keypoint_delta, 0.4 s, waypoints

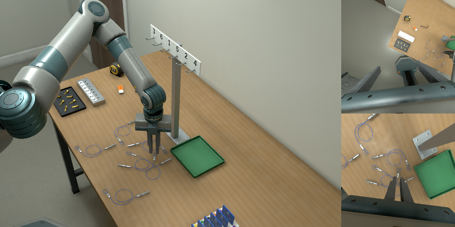R -50 981 922, 0 100 0, 100 0 -6, 14. L -555 445 1247, 0 100 0, 92 0 -39, 128. Camera 1039, 1 65 76, 100 -1 0

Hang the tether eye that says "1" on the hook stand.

R501546499501500500501499501 L500500500
